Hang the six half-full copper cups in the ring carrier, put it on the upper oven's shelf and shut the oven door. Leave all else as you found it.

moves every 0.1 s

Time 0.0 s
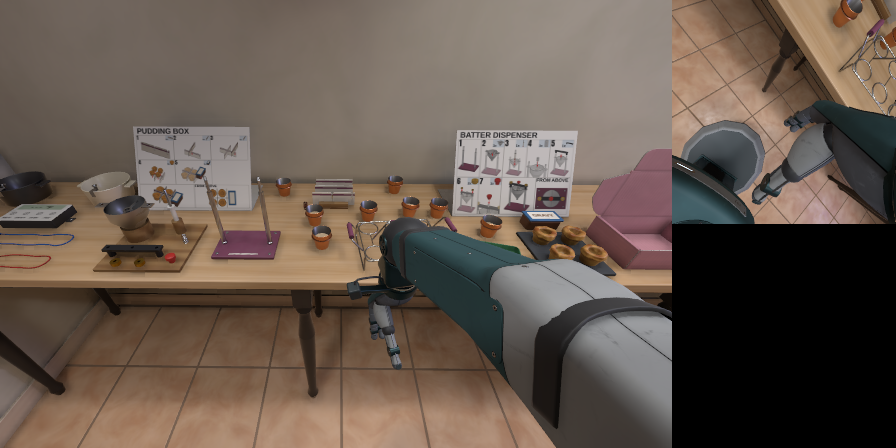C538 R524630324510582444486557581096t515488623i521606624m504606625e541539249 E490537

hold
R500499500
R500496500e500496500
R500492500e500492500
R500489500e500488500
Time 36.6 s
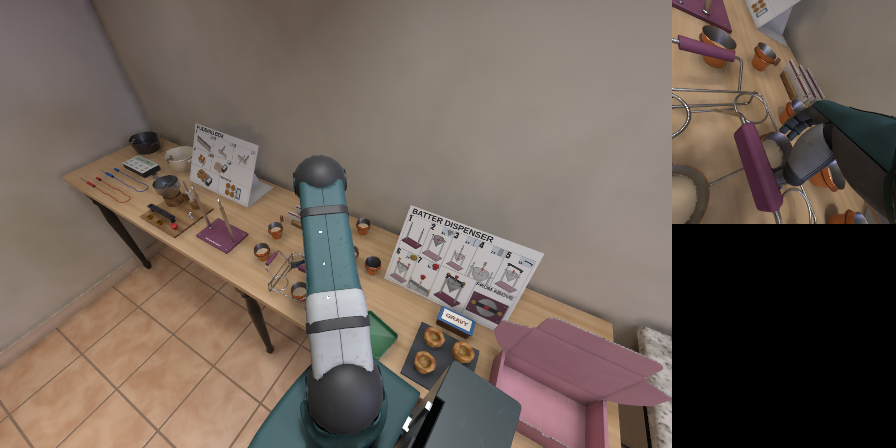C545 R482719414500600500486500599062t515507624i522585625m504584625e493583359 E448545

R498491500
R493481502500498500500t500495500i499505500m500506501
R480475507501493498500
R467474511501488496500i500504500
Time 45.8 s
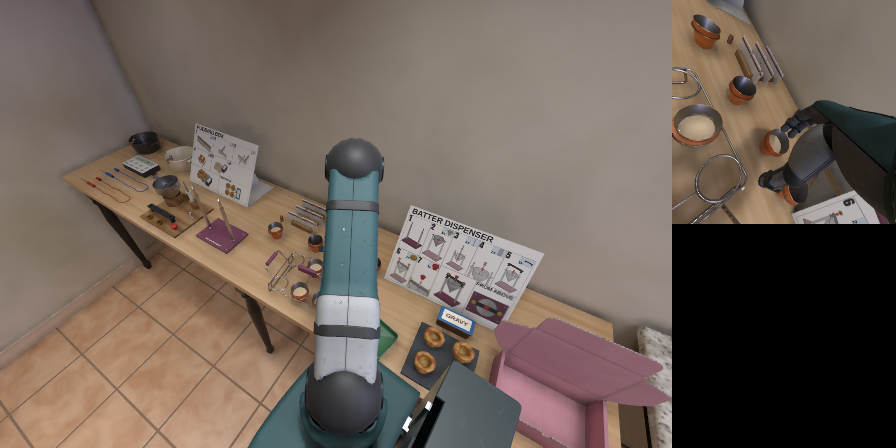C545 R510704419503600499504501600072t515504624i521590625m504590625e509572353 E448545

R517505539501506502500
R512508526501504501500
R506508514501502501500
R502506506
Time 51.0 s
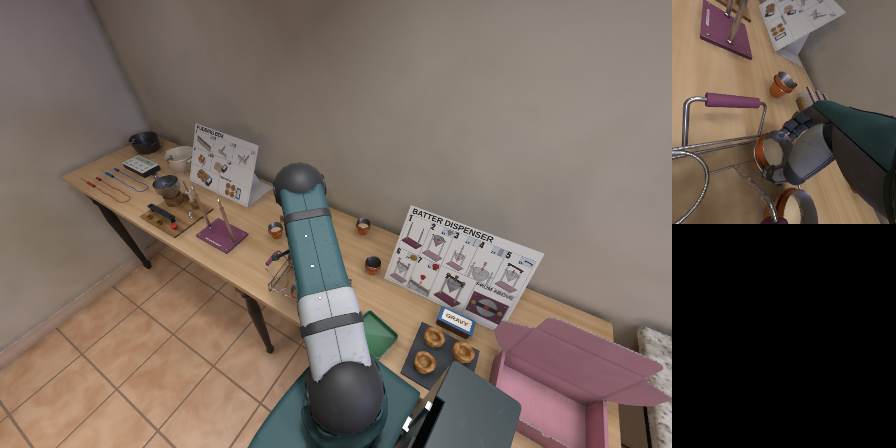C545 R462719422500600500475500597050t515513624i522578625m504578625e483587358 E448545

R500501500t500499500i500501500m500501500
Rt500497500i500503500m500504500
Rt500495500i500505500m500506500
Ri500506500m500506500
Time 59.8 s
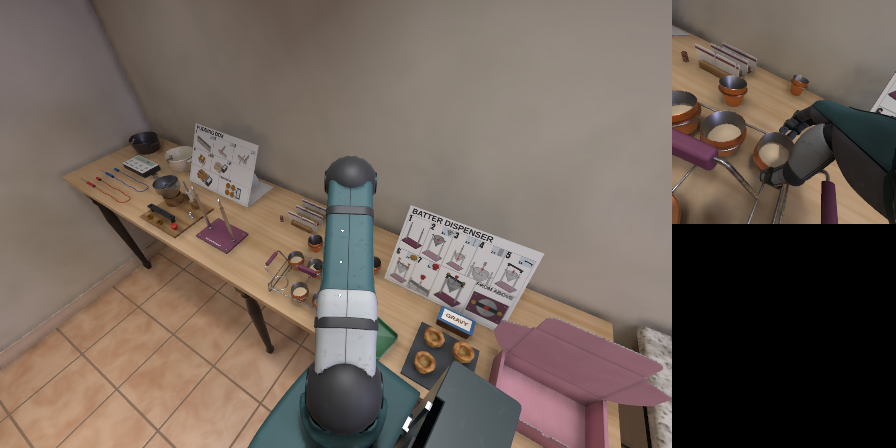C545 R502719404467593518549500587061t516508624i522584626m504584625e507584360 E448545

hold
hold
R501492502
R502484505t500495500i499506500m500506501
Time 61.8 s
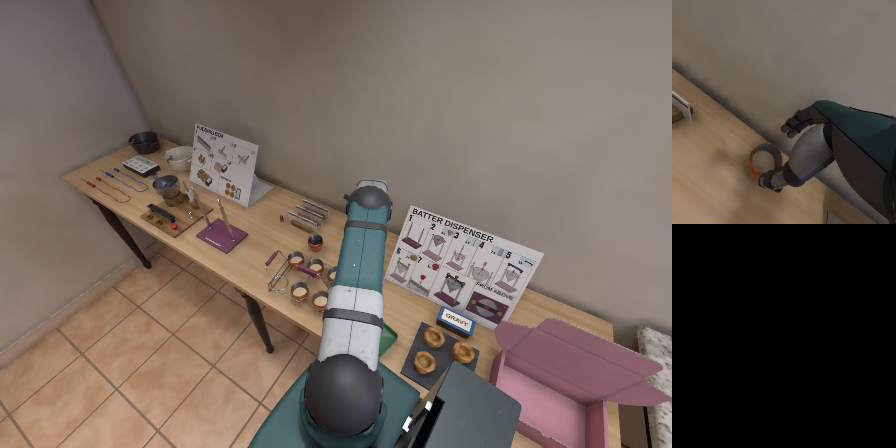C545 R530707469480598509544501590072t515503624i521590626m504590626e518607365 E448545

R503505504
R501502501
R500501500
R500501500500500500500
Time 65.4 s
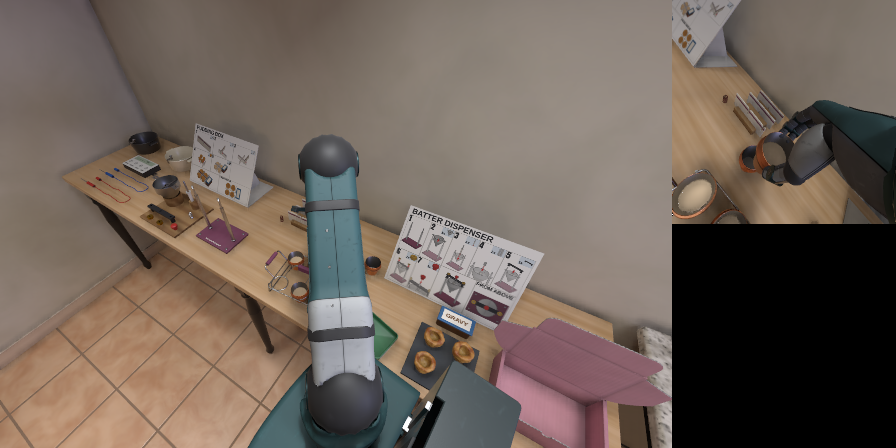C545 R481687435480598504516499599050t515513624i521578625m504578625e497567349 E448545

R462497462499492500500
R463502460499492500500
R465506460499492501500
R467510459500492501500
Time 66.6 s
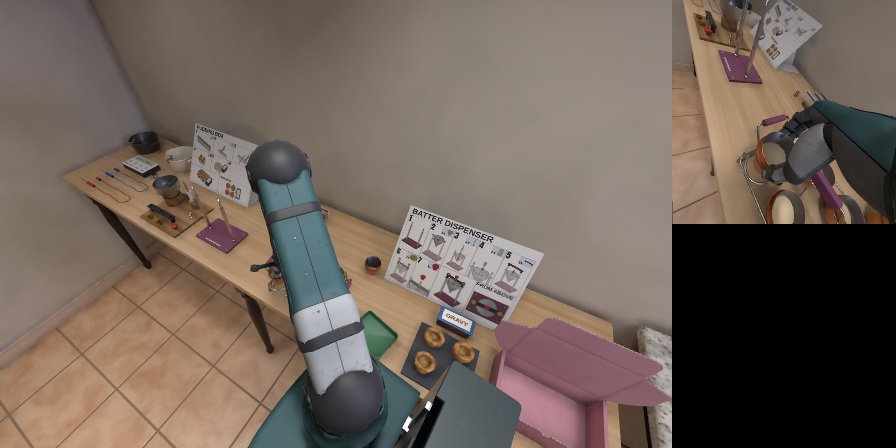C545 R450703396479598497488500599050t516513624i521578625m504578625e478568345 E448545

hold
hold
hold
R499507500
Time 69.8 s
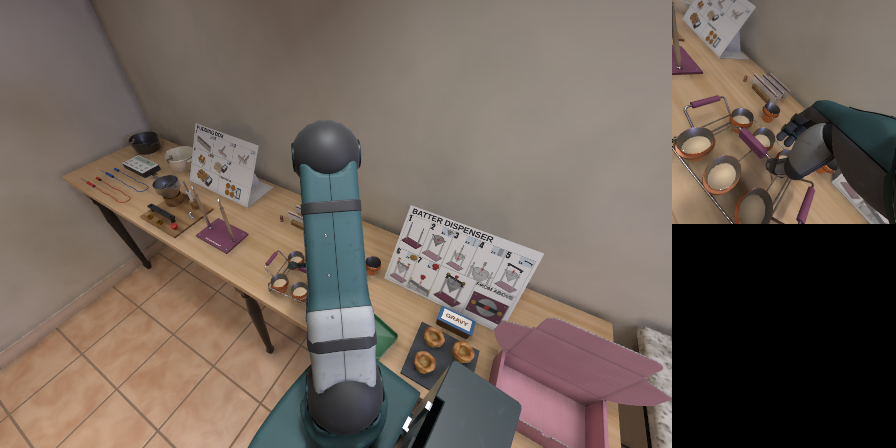C545 R487692391477597511520494598032t515524624i521570626m504570625e498557340 E448545

R538486490502510500500
R530489491502508500500
R520493495501505500500
R511496497500503500500
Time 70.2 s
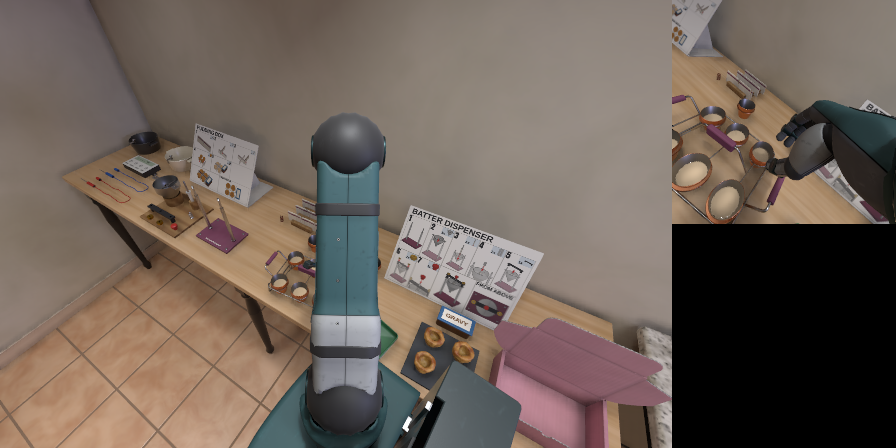C545 R499687387478596516532492594031t515523624i521570626m504570625e505553335 E448545

R506499499
hold
R501500500
hold
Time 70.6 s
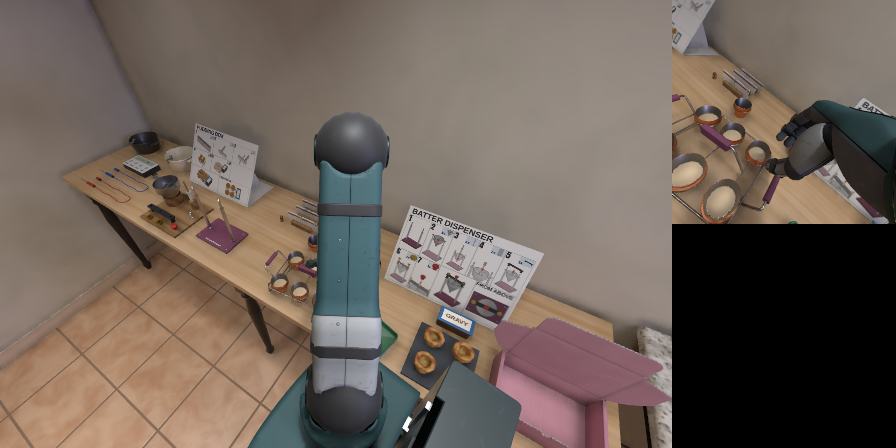C545 R501686387478596516533492594031t515523624i521570626m504570625e506552335 E448545

B501500501
B507500510
B520500525
R497501501 B533501543
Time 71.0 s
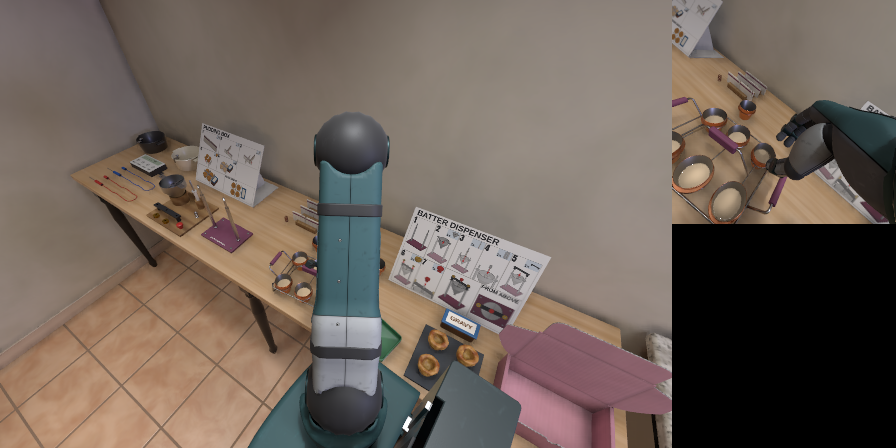C545 R500686387478596516533492594031t515523624i521570626m504570625e504552335 E448545

B544502557
B550503564
B552503565
B548503561
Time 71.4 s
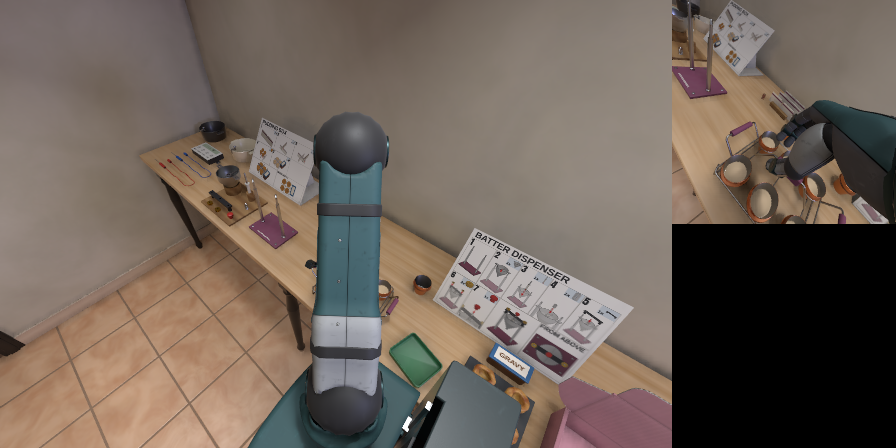C545 R501686387478596516533492594031t515523624i521570626m504570625e506552334 E448545

B541502551
B530501537
B517501521
hold
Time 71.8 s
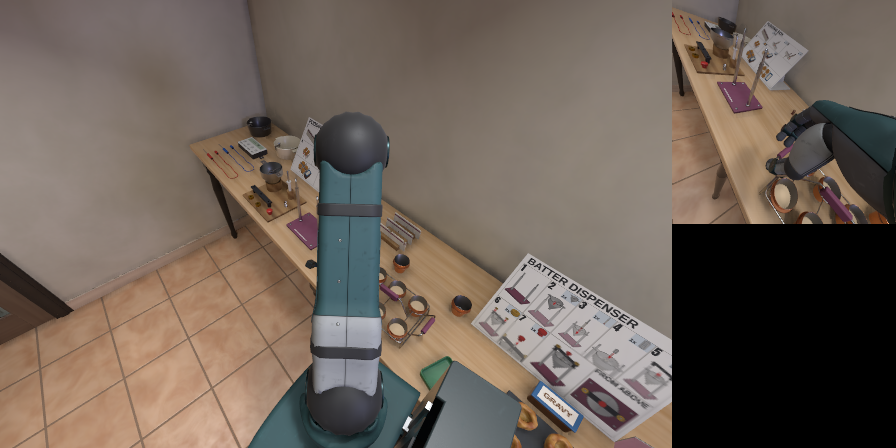C546 R501687387479596516533492594031t515523624i521570626m504570625e507552334 E448545

R503499499
hold
R499500500
hold
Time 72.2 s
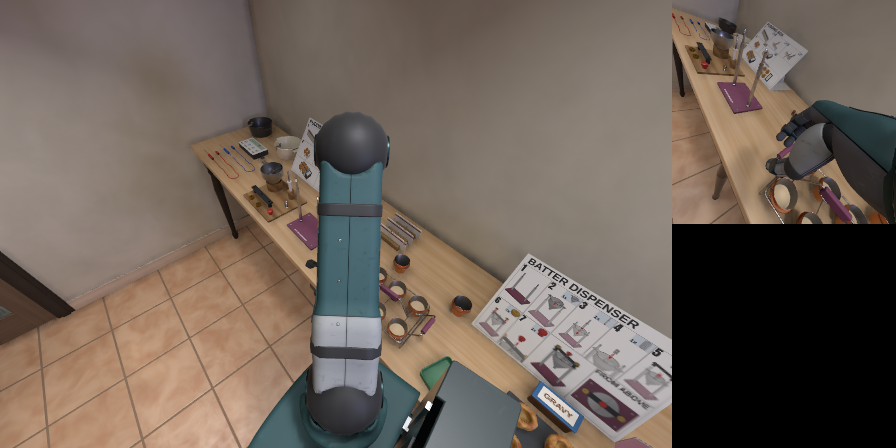C545 R501686387478596516533492594031t515523624i521570626m504570625e506552335 E448545

hold
hold
R508501499500502500500
R517503498500505500500
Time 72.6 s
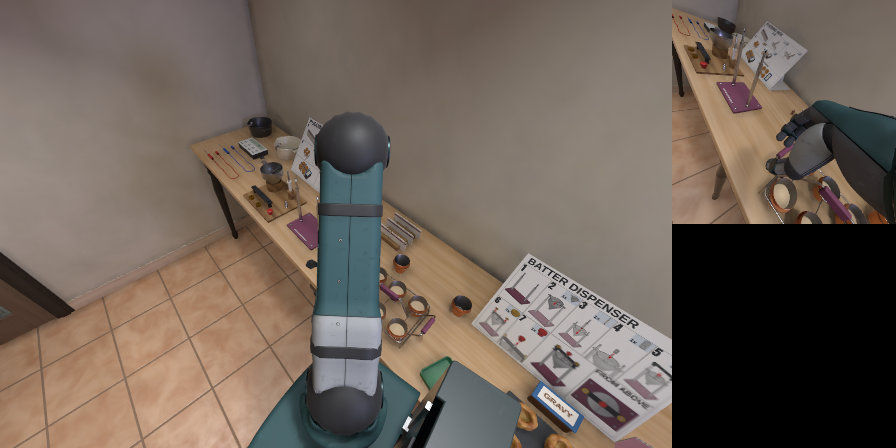C545 R502686387479596516534492594031t515523624i521570626m504570625e506552335 E448545

R530506496500508500500
R540507495500511500500
R546508493500513500500
R549509491500513499500
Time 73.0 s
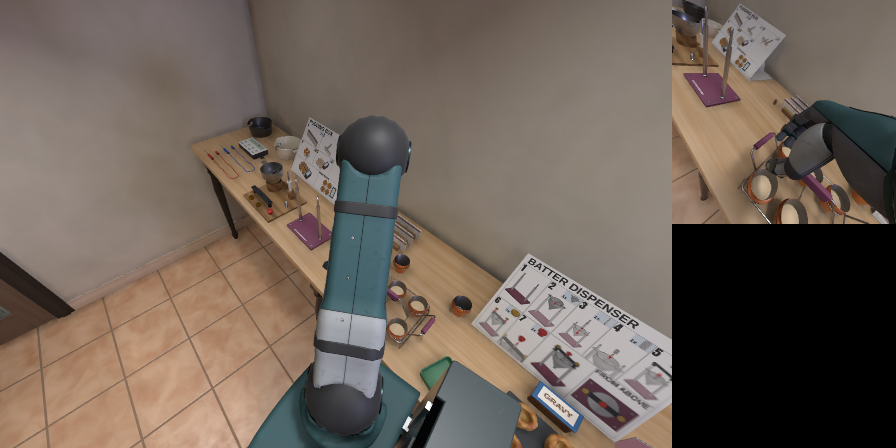C545 R518690385481596519548492587031t515523624i521570626m504570625e515555336 E448545

R551509488500513499500
R550509487500513499500
R544511487500512499500
R535512488500510499500
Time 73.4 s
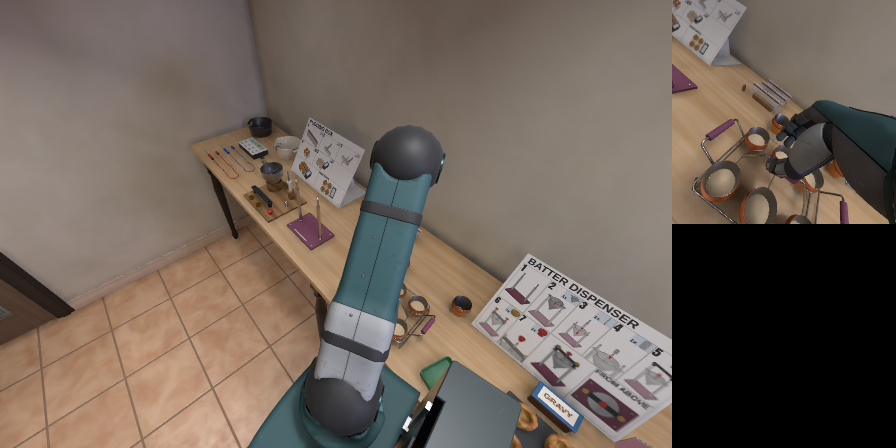C545 R538694380486596523564492576031t515523624i521570626m504570625e527559337 E448545

R524511492500506499500
R513509496500503499500
R506506498
R503503498500501500500
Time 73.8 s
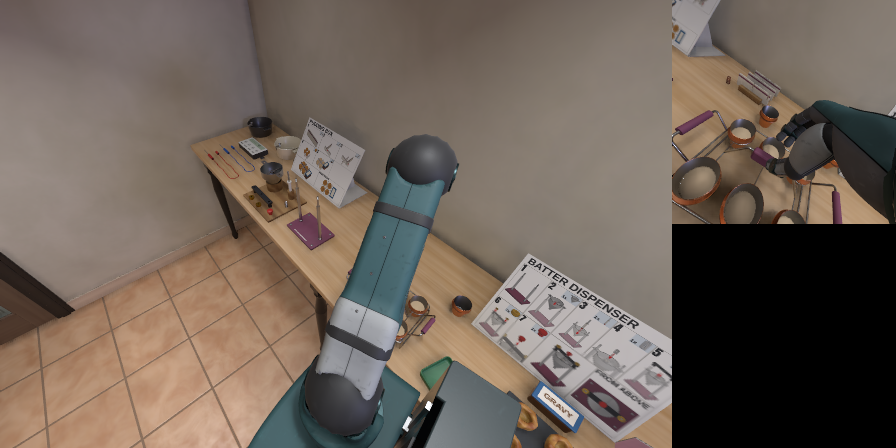C545 R544698378488596523568491572031t515523624i521570626m504570625e532563339 E448545

R501501499
hold
hold
R501507500
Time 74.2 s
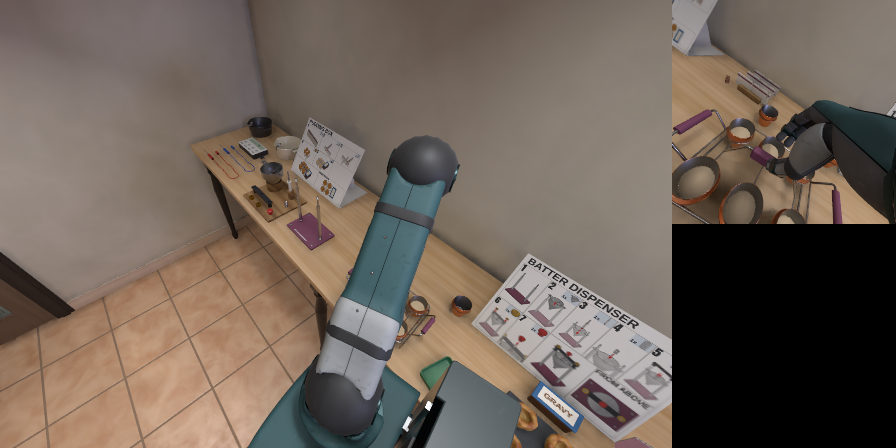C545 R544698378488596524569491572031t515523624i521570626m504570625e532563339 E448545

R501515500
R501520500
R501523500t500505500i500494500m500495500
R500524500
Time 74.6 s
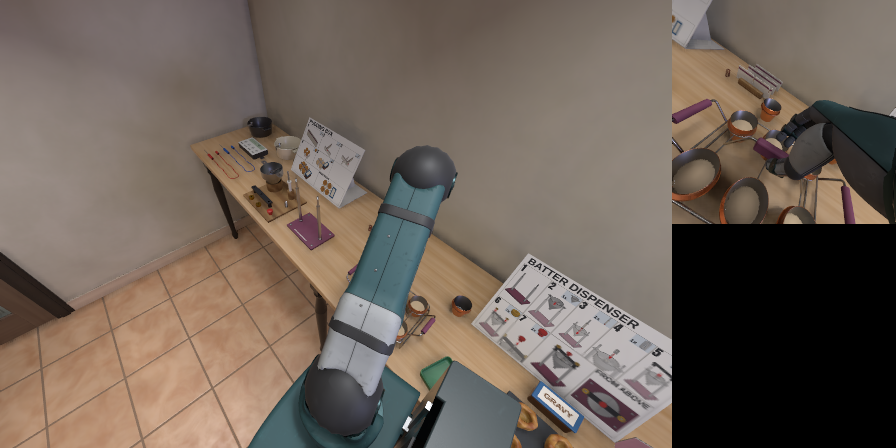C545 R545706378488596523569491572029t515525624i521568626m504569625e535571345 E448545

R500522499t500505500i500494500m500495500
R500515499t500504500i500494500m500495500
R500508500t500504500i500494500m500495500
R500503500t500504500i500493500m500495500
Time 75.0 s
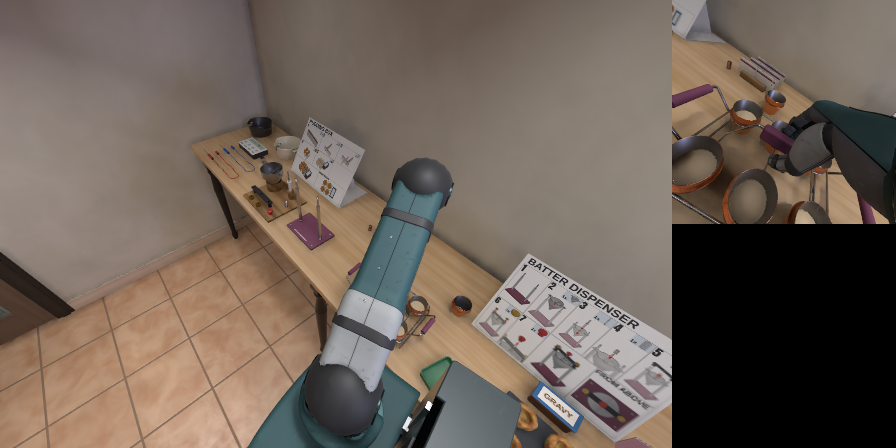C545 R545713378488596523569491572016t515531624i521560626m504562625e538578349 E448545

R500501500t500504500i500493500m500495500
Rt500505500m500495500
Rt500505500i500499499m500495500
R500500499t500505500m500495500
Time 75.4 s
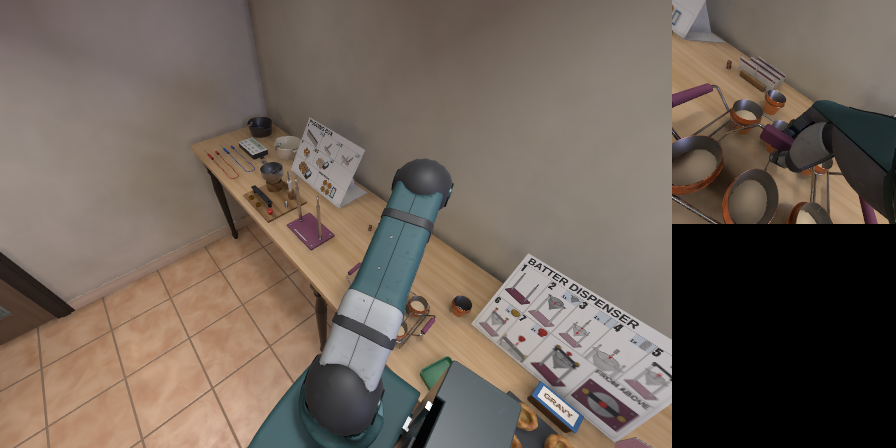C545 R545714378488596524569491572005t516536625i521556626m504556625e538579349 E448545

Rt500505500m500495500
Rt500503499i500495499m500499499
Rt500509496i499489497m500498498
Rt501516493i499485494m500497497
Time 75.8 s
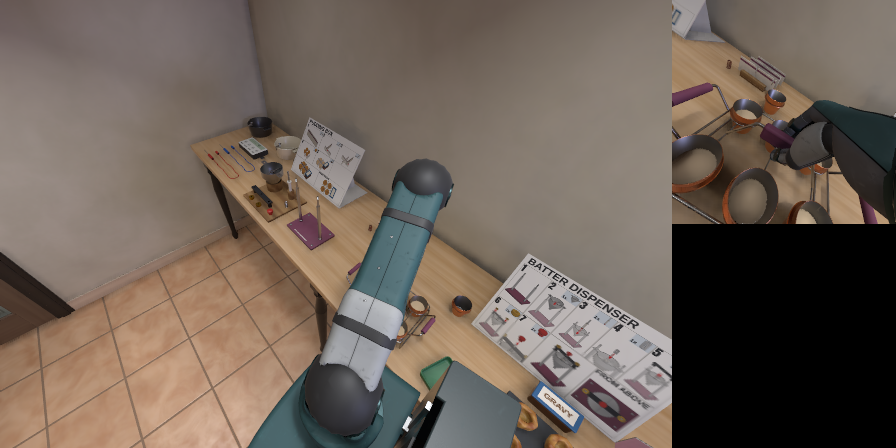C545 R545714377488596524569491572000t516538624i521556626m504552624e538579349 E448545

Rt502518493i498485494m501496498
hold
hold
Ri500485494
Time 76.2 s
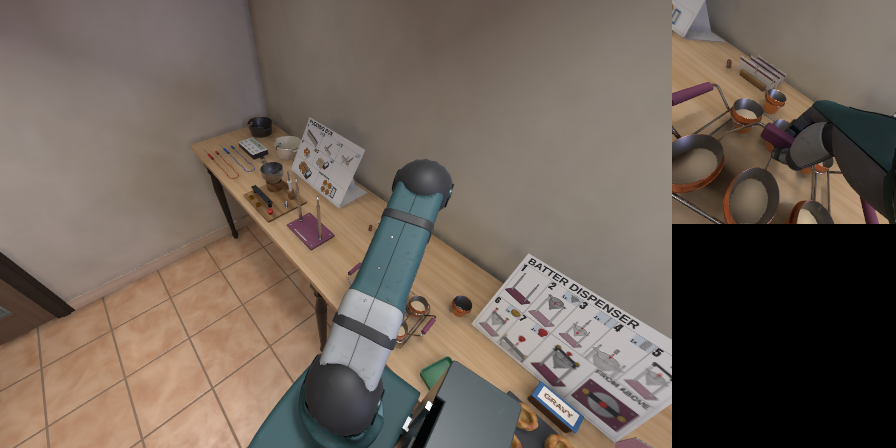C545 R545714377488596523569491572000t515540623i519555626m505549623e538579349 E448545

R499494501
R498487501500499500500
R494478504500498500500
R488468508500496500500
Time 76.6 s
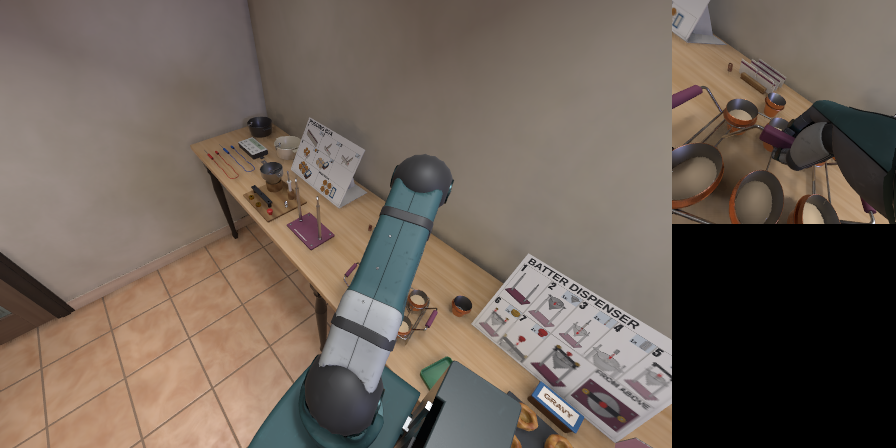C546 R544710378487596523568491573000t514540623i521554626m505549623e536574347 E448545

R482460512500494500500i499486494m500497498
R476458517500492500500
R473460519500491500500
R471462521500491500500t504516494m500498500
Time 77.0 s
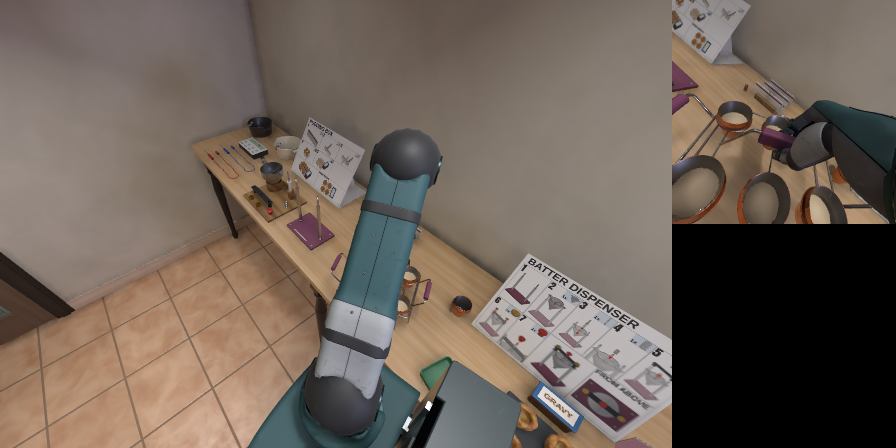C545 R535694385485597521559491580000t514541623i523553625m505549623e524559338 E448545

R469464521500491501500
R468465522501491501500
R467465520501491500500t505516494m500497498
R466464518500491500500
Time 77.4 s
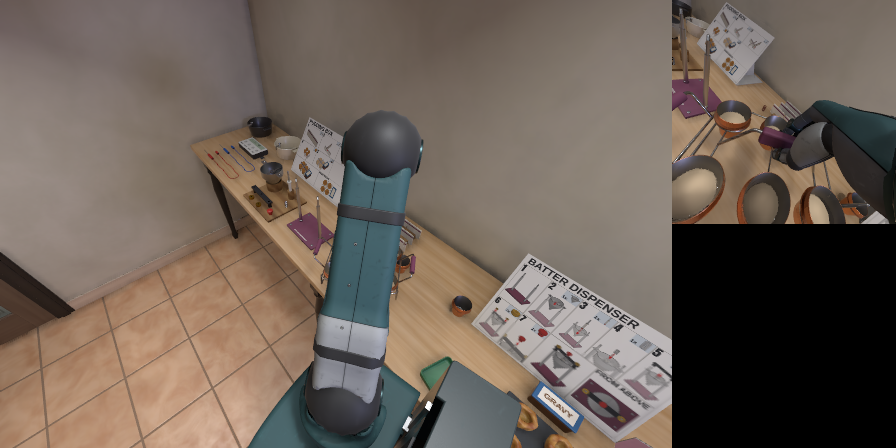C545 R521679394482597519548491587000t514541623i523553625m505550624e514549328 E448545

R464463514500491500500
R463462510501491500500
R463462506501491500500
R463462503500491501500
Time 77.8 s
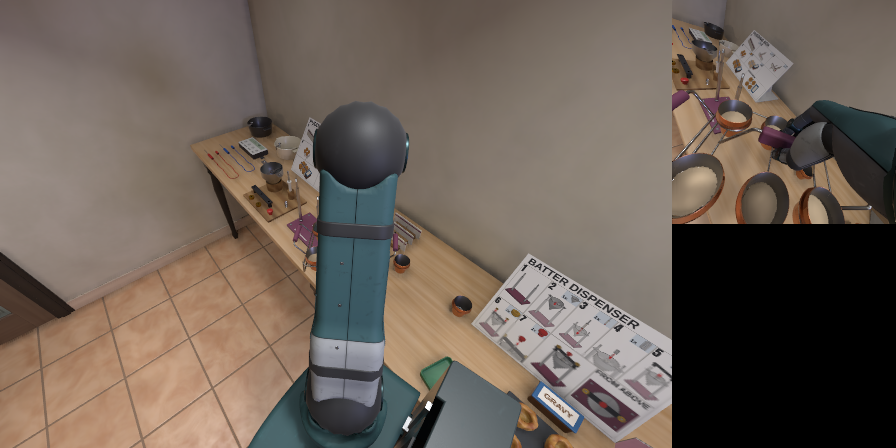C545 R506664399480597517535491593000t515541623i523553625m505549623e506542316 E448545

R463462499500491501500
R463463495500491501500
R464463491500491501500t506516494m500497498
R464463488500491501500
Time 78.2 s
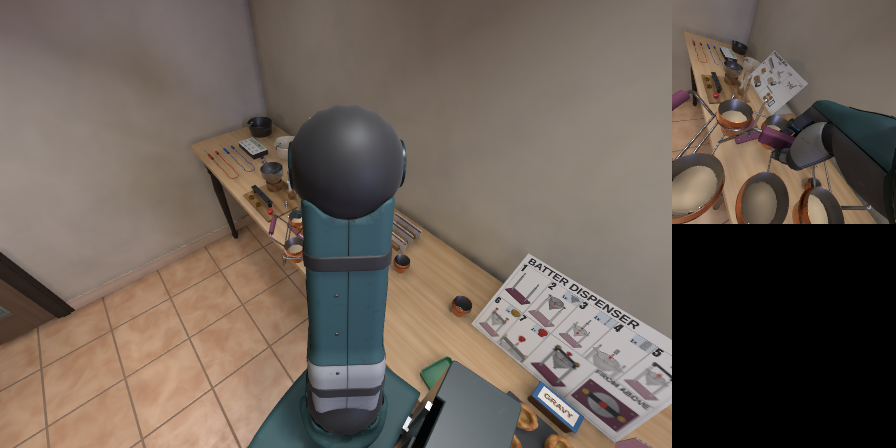C545 R491649397478597514523491597000t515541623i523553625m505549623e503537301 E448545

R464464485500491501500
R464465483500491501500
R464465482500490500500
R464465482500490500500
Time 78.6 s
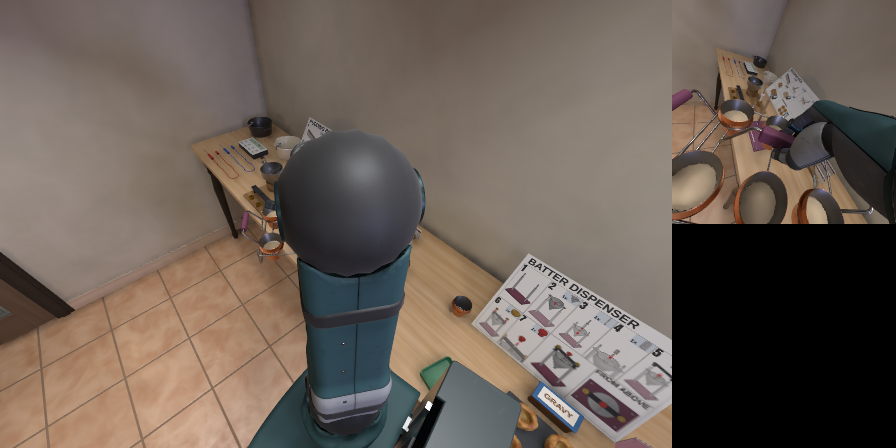C545 R476635390477597511509491599000t515541624i523553625m505549623e503535286 E448545

R468469484500492501500
R473474486500493501500
R479480490500494501500
R486486494
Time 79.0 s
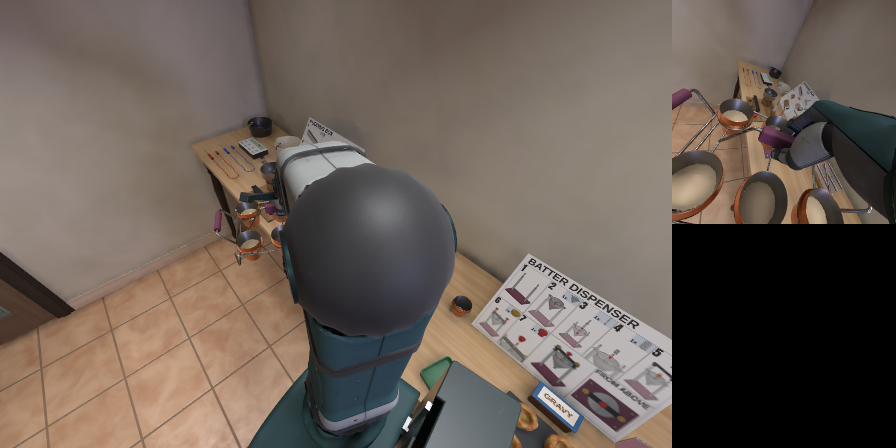C545 R465625384475597508498491600000t516541624i523553625m505549623e505535277 E448545

R493491496500498501500
R497495498500499500500
hold
hold
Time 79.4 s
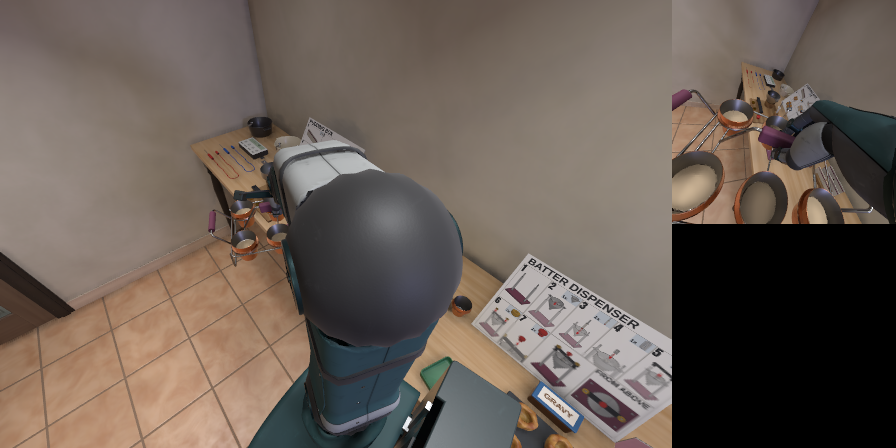C545 R463623383475597507497492600000t515541624i523553625m505549623e506535276 E448545

hold
E505499
E522494
Rt506516494i497486494m500496498 E547488
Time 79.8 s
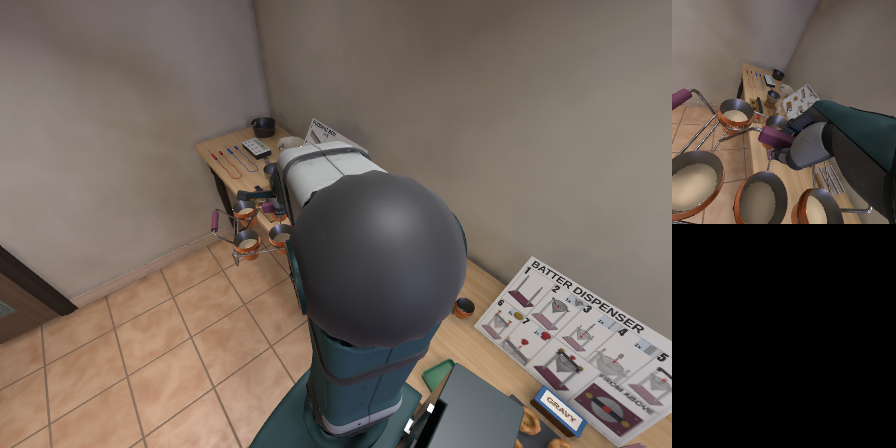C545 R467623384475597508499492600000t516541624i523553625m505549623e507535276 E450545

E576481
E603474
E627468
E646463
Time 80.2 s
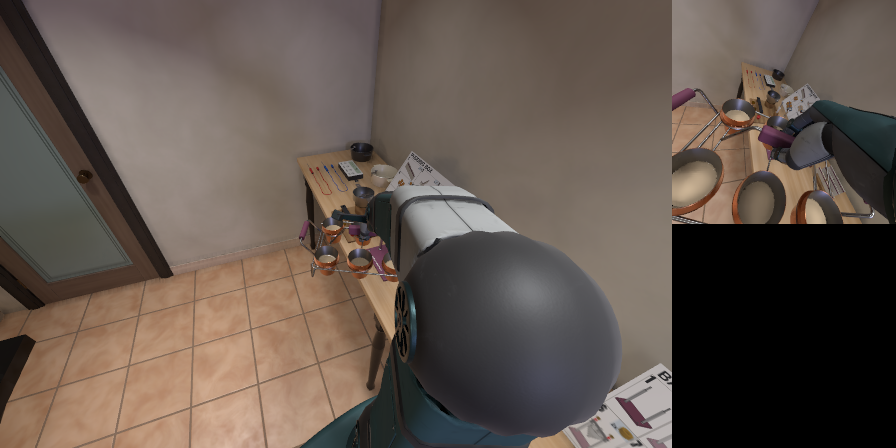C539 R530626384480597517538492592000t516540624i523553625m505548622e524537269 E472539

E659460
E666458
E666458
E659459
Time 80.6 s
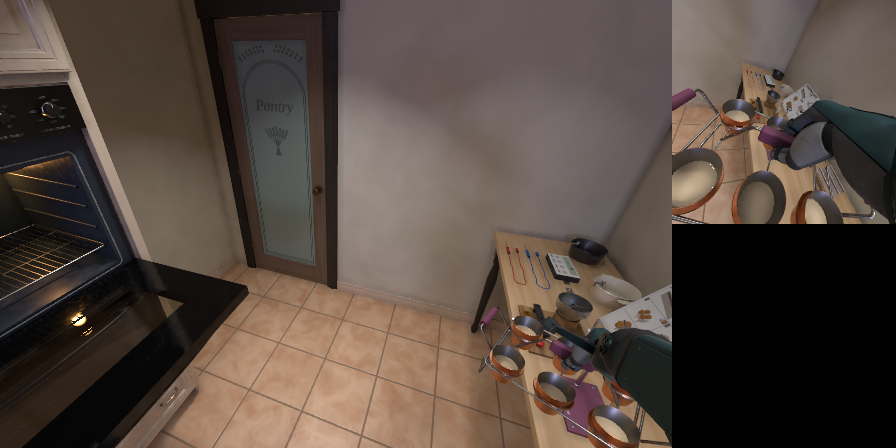C529 R624629327496597526589492545000t516540624i523553625m505548622e545541243 E513529

E645463
E625468
E601475
E572482
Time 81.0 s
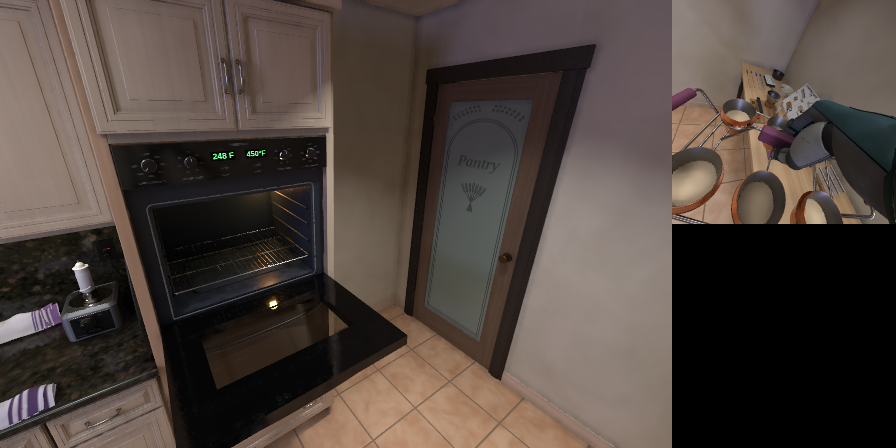C520 R658633242511597524599492489000t516540624i523553625m505548622e546544216 E547520

E542489
hold
hold
hold
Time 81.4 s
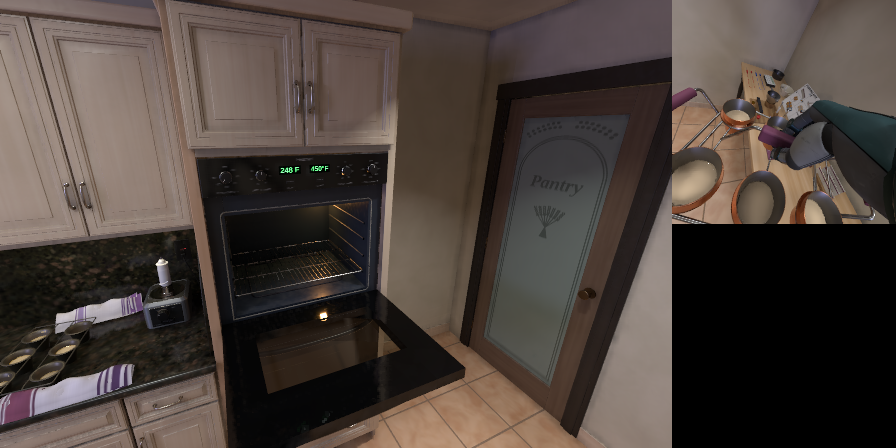C518 R658634220514597522596492474000t516540624i523553625m505548622e544545210 E555518

hold
hold
hold
E499501
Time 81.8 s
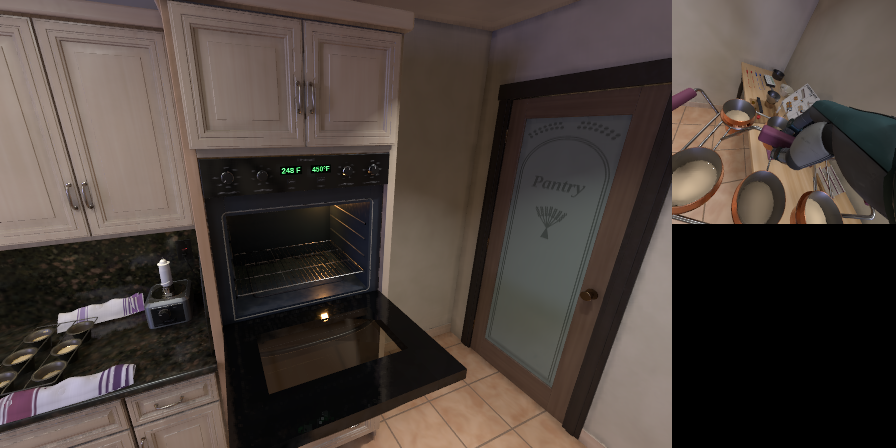C518 R658634219514597522596492474000t516540624i523553625m505548622e544545209 E555518

E485505
E459512
E426521
E395530
